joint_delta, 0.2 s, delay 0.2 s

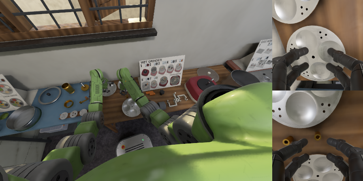R joints -16 7 37 60 132 131 69, 533 -71 63, 0 0 -100, 18 98 0, 38, tips 19 -27 146, 18 27 147, -18 27 147, -18 -27 146. L joints -10 27 10 65 148 109 133, 639 87 61, 20 -9 -98, -90 37 -22, 38, tips 18 27 147, 18 -27 147, -18 -27 147, -18 27 147. Torso joints 714. Base. Camera 100 -21 786, 50 -16 -85, -31 -95 0

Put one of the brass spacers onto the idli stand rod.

R500499498500505494503499i500501500m500501500r500501500 L500499507508491517492501t500499500i500500500m500500500r500500500 T491 B500500500
